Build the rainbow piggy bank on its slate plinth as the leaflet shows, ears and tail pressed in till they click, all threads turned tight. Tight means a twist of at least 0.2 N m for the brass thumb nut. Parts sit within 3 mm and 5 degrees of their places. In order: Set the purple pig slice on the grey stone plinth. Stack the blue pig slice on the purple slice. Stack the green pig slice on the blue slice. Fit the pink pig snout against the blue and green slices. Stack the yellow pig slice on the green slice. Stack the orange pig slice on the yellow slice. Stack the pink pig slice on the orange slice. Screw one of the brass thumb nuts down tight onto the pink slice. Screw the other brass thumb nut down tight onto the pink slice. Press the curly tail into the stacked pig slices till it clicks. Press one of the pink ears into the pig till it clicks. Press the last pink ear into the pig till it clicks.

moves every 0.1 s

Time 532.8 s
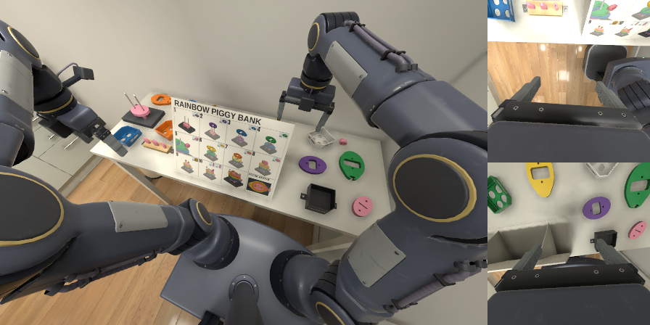C558 R543594342500600500593500464110e553535265 L408589315500600500593500464110e452532251

R501499499 L501499499
R501497499 L501497499
R500493499e500493500 L500492499e500493500
R500486498e500485500 L500485498e500485500
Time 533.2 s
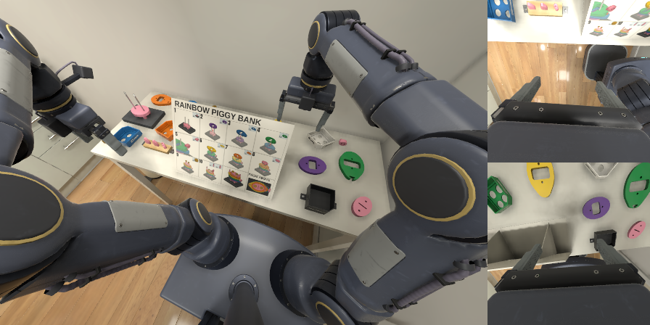C558 R543594342500600500593500464110e553535265 L408589316500600499593500464110e452532251

R500478498e500479499 L500478498e500479500
R501473499e500478500 L501474498e500478500
R501474499e500478500 L501474499e500478500
R501475499e500478500 L501475499e500478500
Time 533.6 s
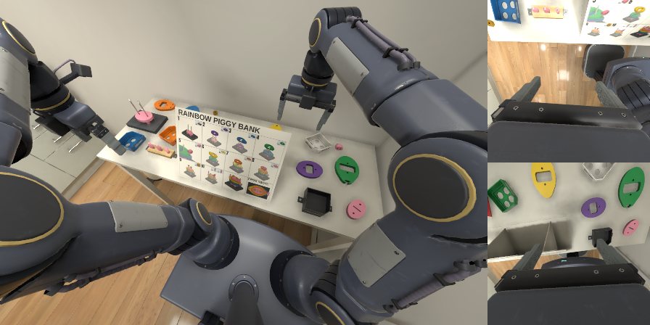C558 R543593342500600500593500464110e553535265 L408588315500600500593500464110e452532251

R500478499e500479500 L500477499e500479500
R500478499e500479500 L500478499e500479500
R501479499e500479500 L501479499e500479500
R501479498e500478500 L501479499e500479500
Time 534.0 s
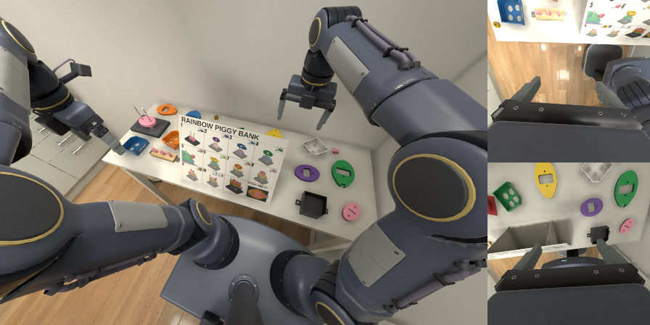C558 R543593343500600500593500464110e553536265 L408587316500600499593500464110e452533251

R501478498e500478500 L501478498e500478500
R500479498e500479500 L500479498e500479500
R500478499e500479500 L500478499e500479500
R500479499e500479500 L500479499e500479500
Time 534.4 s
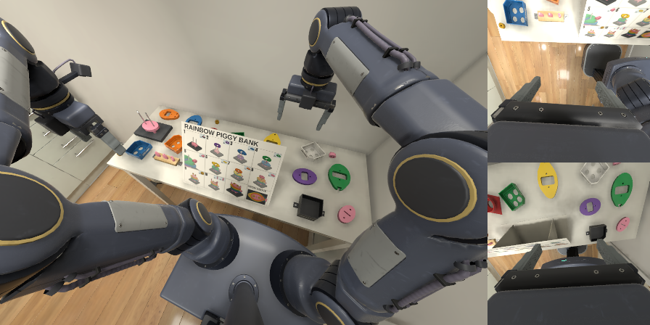C558 R543593342500600500593500464110e553535265 L408587315500600500593500464110e452532251

R501482499e500478500 L501482499e500478500
R501490499e500483500 L501490498e501484499
hold
hold
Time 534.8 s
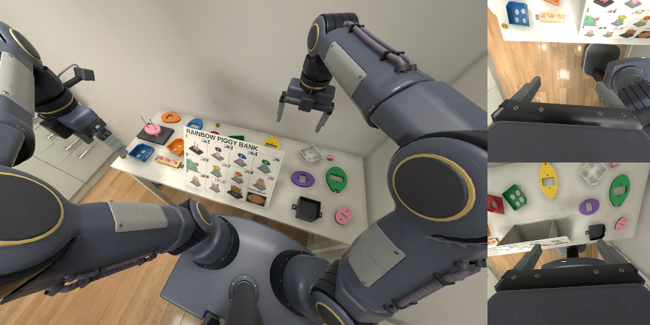C558 R543595343500600500593500464110e553535265 L408590315500600499593500464110e452532251

hold
hold
hold
R508516498500509500483
R516534498500519500500
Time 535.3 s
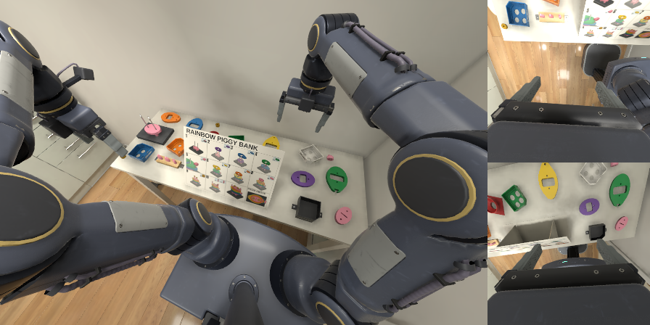C558 R543595343500600500593500463110e553535265 L408589315500600500593500464110e452532251

R523547498500527500500
R526553498501530500500
R528557497501532500500
R527556497500532500500
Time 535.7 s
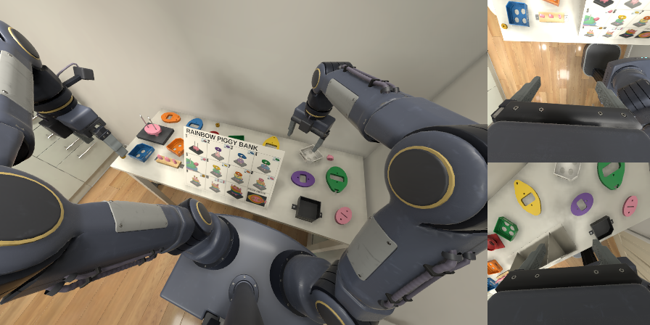C558 R552615342500600500572500431093e553536267 L408589315500600500593500464110e452532251

R527558497500533500500
R527555498501531500500e493513524
R527555498501531500500
R526556498501531500500
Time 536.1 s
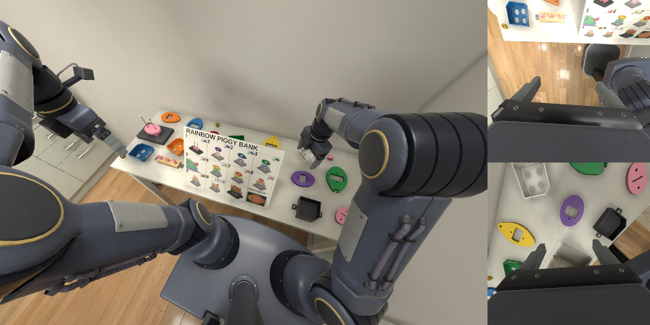C558 R564640342500600499532499405093e551542278 L408589315500600500593500464110e452532251

R525558498500530500500
R522556498500526500500
R517548498501520500500
R511537498501513500500
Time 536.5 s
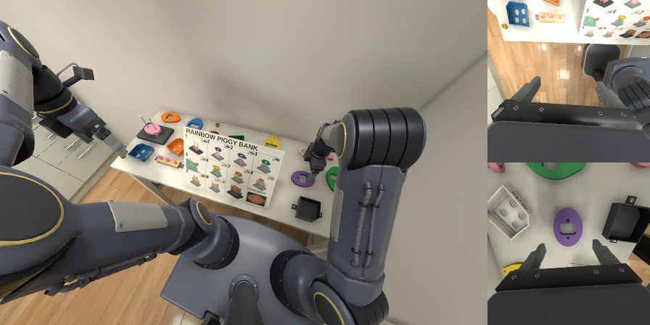C558 R574666341500600499489499401093e552552291 L408589315500600500593500464110e452532250

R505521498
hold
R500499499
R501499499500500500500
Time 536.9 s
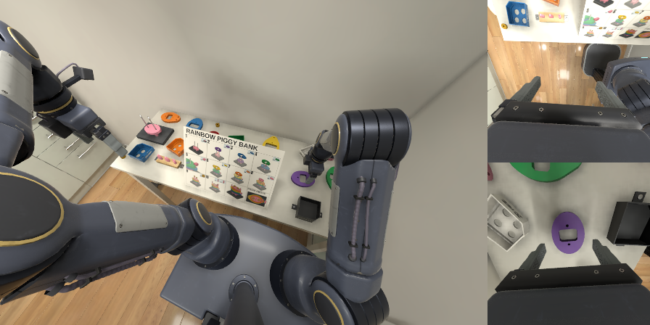C558 R575672341500600500483500401093e552555294 L408589315500600500593500464110e452532250

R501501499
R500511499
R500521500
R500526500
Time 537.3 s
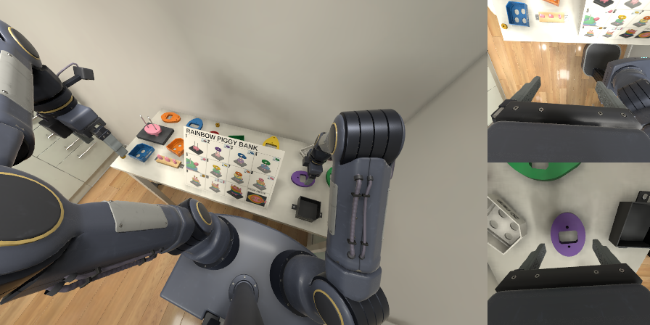C558 R575676341500600499483499401093e553557297 L408589315500600500593500464110e452532251

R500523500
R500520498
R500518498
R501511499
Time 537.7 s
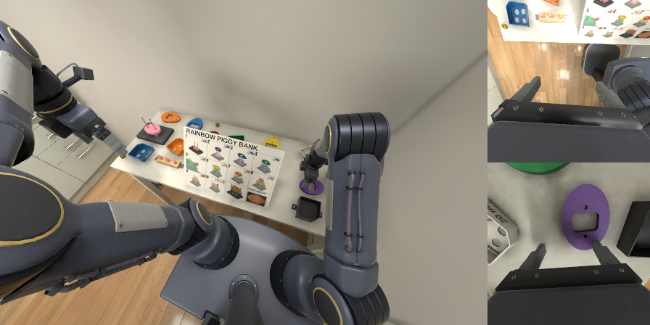C558 R575686341500600499483499401093e554563301 L408589315500600500593500464110e452532250

hold
hold
R501487499
R501470498
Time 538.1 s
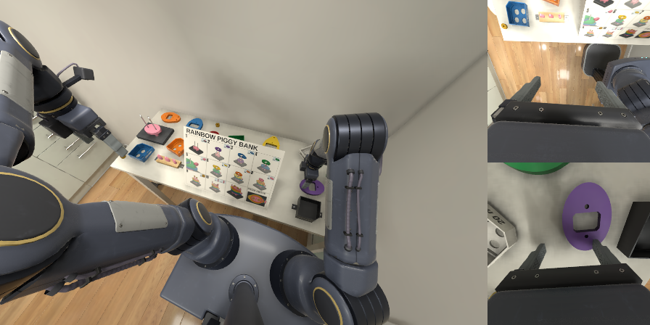C558 R576684341500600498483498401093e554562301 L408589315500600499593500464110e452532250

R503456496
R507454491
R515467481
R521486474500499499500
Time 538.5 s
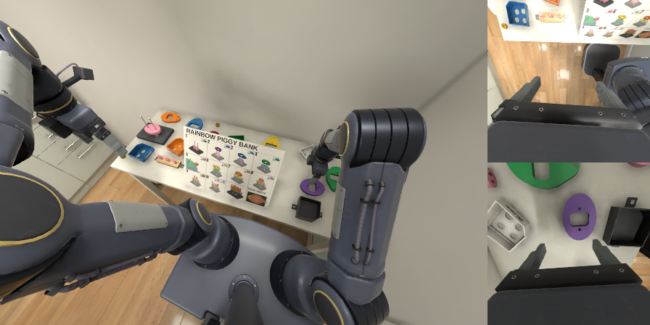C558 R579668338500600500483500401093e555551291 L408589315500600499593500464110e452532251

R519505478
R512516486
R505513494
R501506497 L500499499
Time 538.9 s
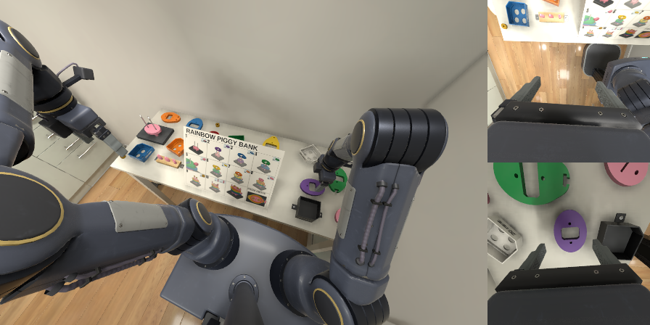C558 R584672331500600500484500401093e559551290 L408589315500600499593500464110e452532250

hold
hold
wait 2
R501499498
R501498498
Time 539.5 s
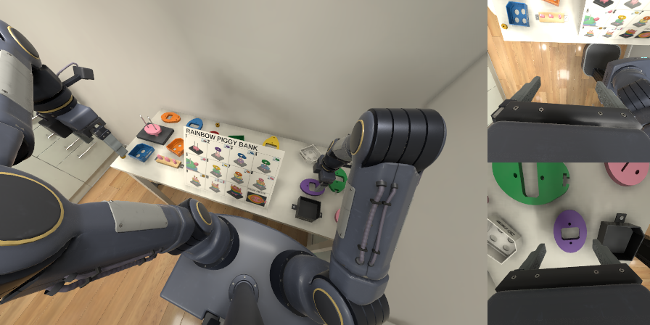C558 R584672331501600500484500401093e559551291 L408589315500600499593500464110e452532251

hold
hold
hold
R501512497
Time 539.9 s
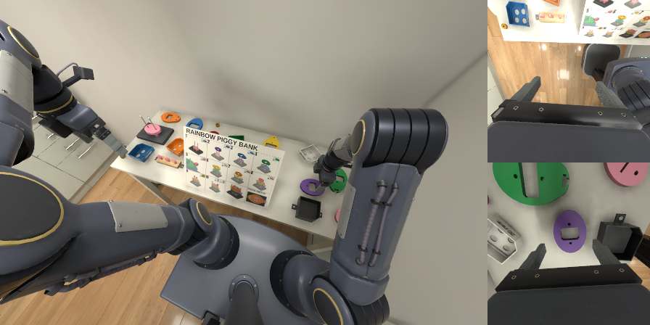C558 R584672331501600500484500401093e559551290 L408589315500600500593500464110e452532251

R502523495500501500500
R502526496
R501523498
R501522499
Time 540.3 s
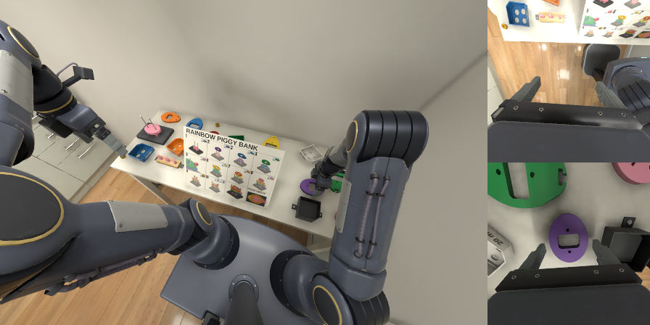C558 R585683330501600499483499401093e561556296 L408589315500600500593500464110e452532251

R500519499
R500511499
hold
hold
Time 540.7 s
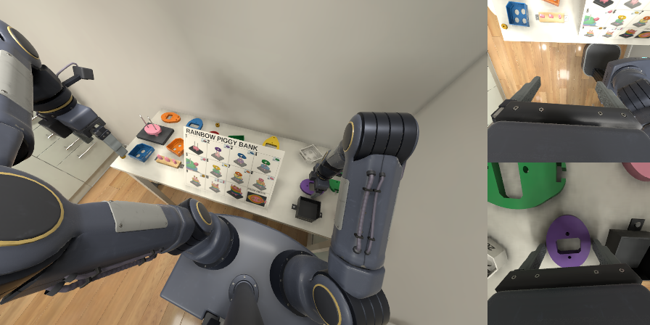C558 R585687330501600500483500401093e562560299 L408589315500600500593500464110e452532250

hold
R501499499500500500460
R501499499500500500460
R500499499500501500460
R500500499501500500460
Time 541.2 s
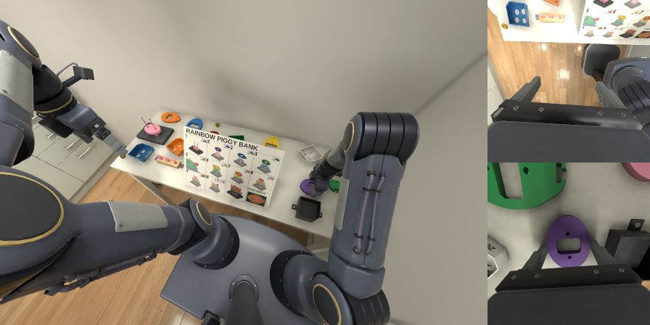C558 R585687330501600499483500401084e562560299 L408589315500600499593500464110e452532251

R500500499501500500490
R500500499500500500490
R500500499500500501490
hold
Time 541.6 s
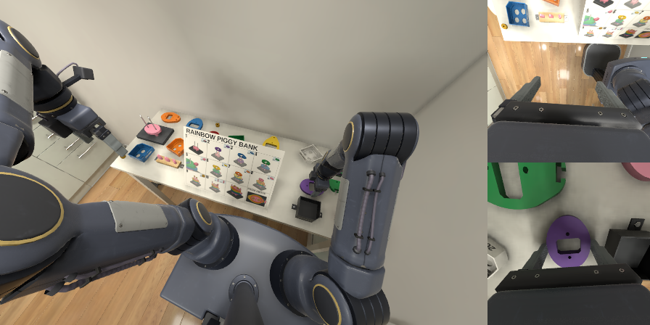C558 R585687330501600500483500401084e562560299 L408589315500600500593500464110e452532251

hold
R500500499500500500500
hold
hold
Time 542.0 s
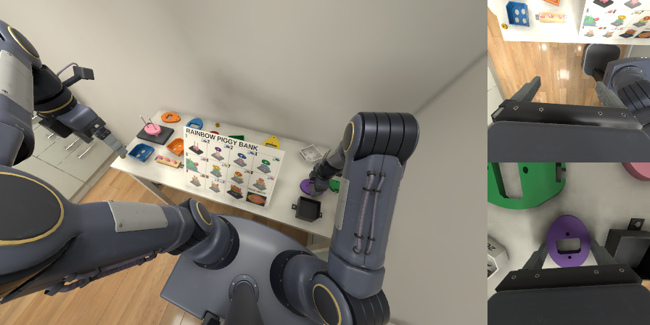C558 R585687330500600500483500401084e562560299 L408589315500600499593500464110e452532251

R500482499
R501463500
R503448504500505500500
R506445511500511500500
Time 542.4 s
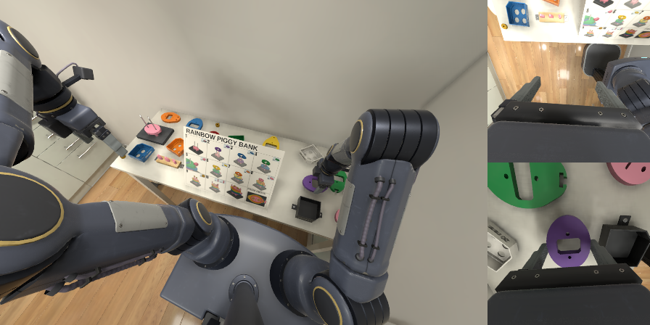C558 R585674331500600500481500402084e560552292 L408589315500600500593500464110e452532251

R512450522500520500500
R517461531500528500500
R519472537500532500500
R518481537500532500500
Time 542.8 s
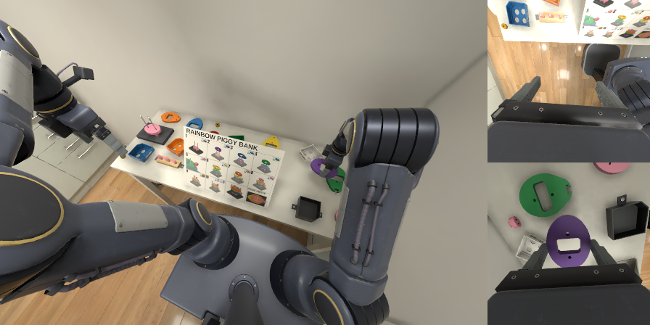C558 R591657343500600500447500415084e556551291 L408589315500600500593500464110e452532251

R516495530500527500500
R512506522501520500500
R506508510501510500500
R502503503
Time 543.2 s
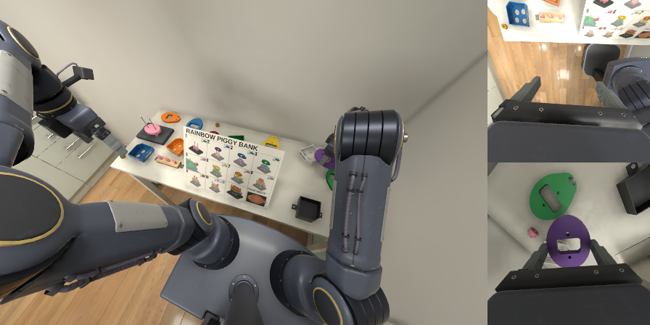C558 R596657353500600499424499435084e556559298 L408589315500600500593500464110e452532250

hold
hold
R500499499500500500500
B500504503
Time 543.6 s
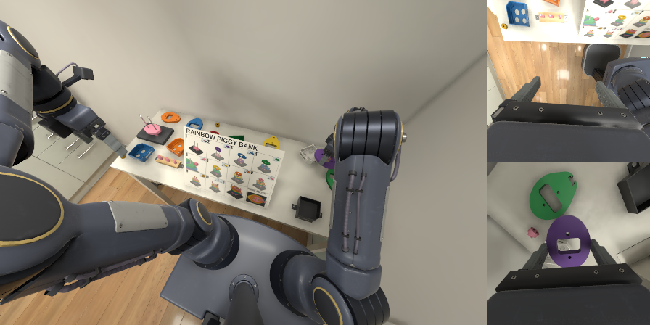C558 R596658353500600500424500435084e556559298 L408589315500600500593500464110e452532250

B501512507
R499499499 B502521512
B503529517
B503536522
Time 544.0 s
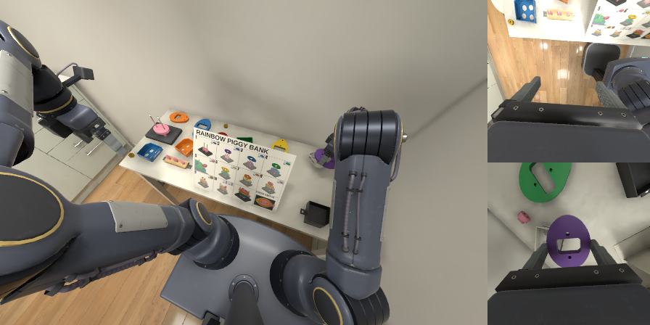C558 R596658353500600500424500435084e556559299 L408589315499600500593500464110e451532251

B503544527
B503551532
B504556535
R499499499 B504562538
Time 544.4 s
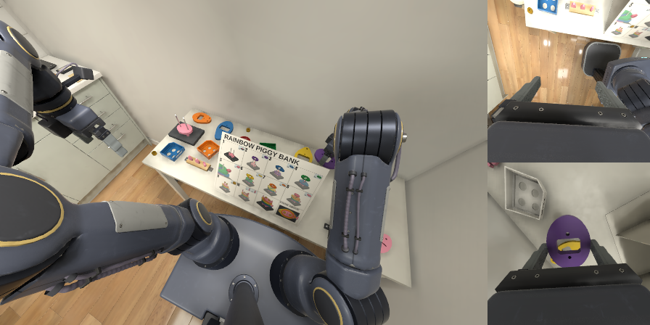C558 R596658353500600500424500435084e559559296 L408589315499600500593500464110e454532250

B504567540
B504569542
B504571544
B504571544
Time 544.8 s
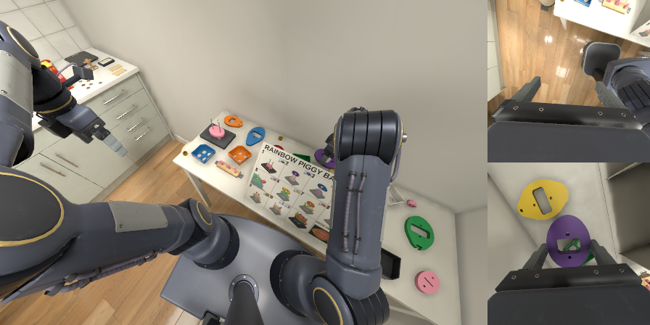C558 R596658353500600500424500435084e556559298 L408589315500600499593500464110e452532250

B504574545
B504573545
B504570543
B504568542
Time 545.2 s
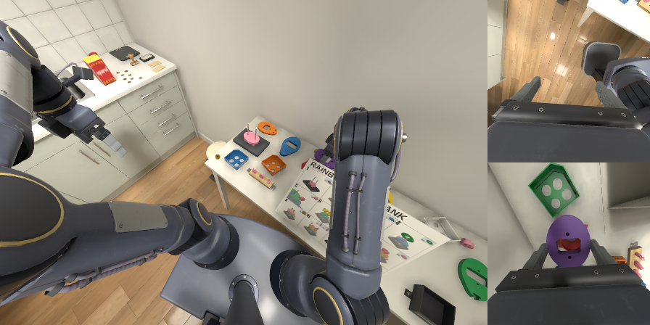C558 R596658353500600500424500435084e560559296 L408589315500600499593500464110e455532249

B504563538
B504559536
B504553533
B503546529
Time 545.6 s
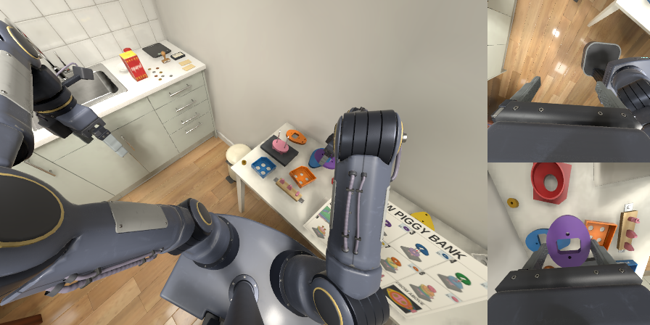C558 R596658353500600500424500435084e559559296 L408589315500600499593500464110e455532249

B503540525
B503533520
B502524514
B501515509
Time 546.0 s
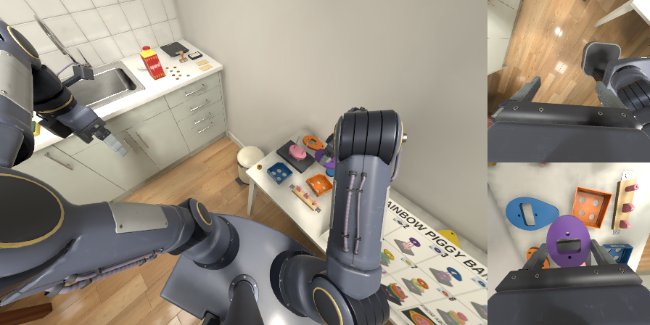C558 R596658352500600500424500435084e557559298 L408589315500600499593500464110e453532250

hold
hold
hold
hold
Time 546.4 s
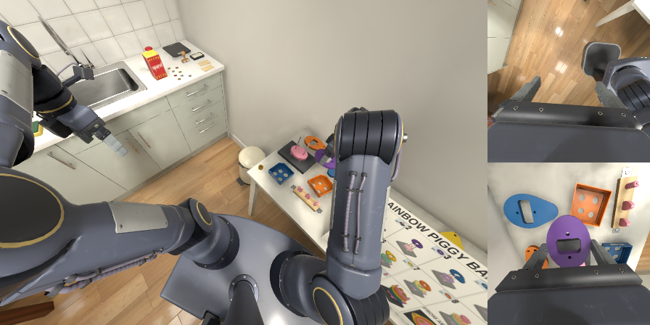C558 R596658353500600500424500435084e556559298 L408589315500600500593500464110e452532250

hold
hold
hold
R497483503
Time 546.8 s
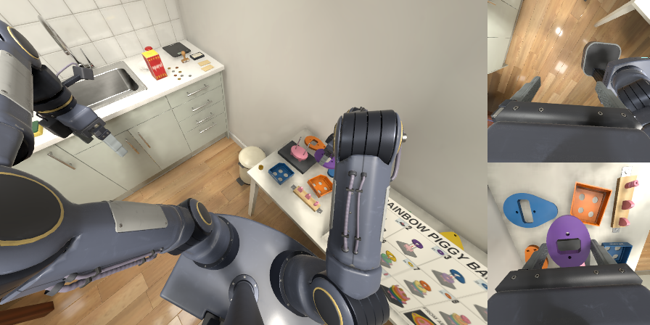C558 R596657353500600500424500435084e556559298 L408589315500600499593500464110e452532250

R491468508
R479465519
R470471529
R463481536
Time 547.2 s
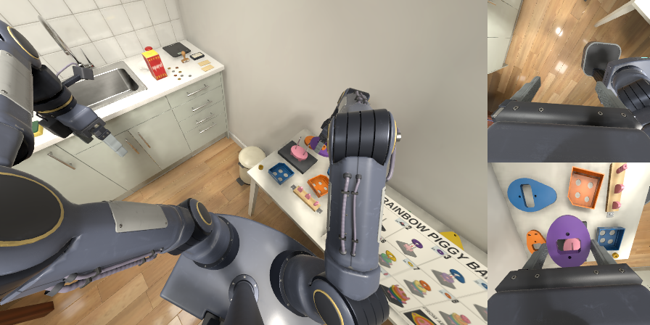C558 R586644363500600500424500435084e552558297 L408589315500600500593500464110e452532251

R462490537
R468496531
R475498523
R486499512
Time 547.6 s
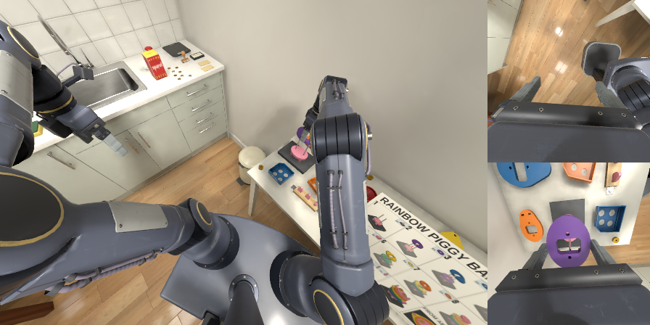C558 R574642374500600499424500435084e548565302 L408589315500600499593500464110e452532250

hold
hold
hold
R502507498
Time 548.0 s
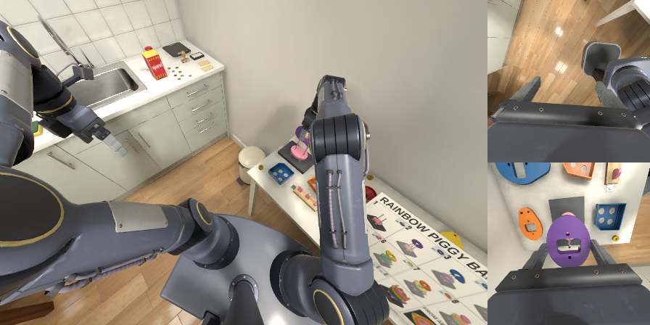C558 R573643375500600500424500435084e548566303 L408589315500600500593500464110e452532250

R502515498500499500500
R502516498
R501511498
R501511498
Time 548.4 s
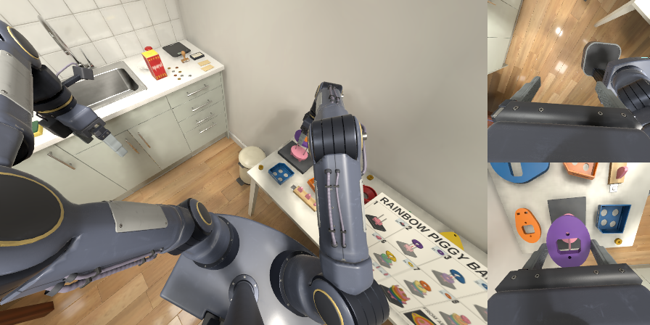C558 R574649375500600500425500434084e548568304 L408589315500600499593500464110e452532250

R500515499
R501520499
R501525499
R501528498
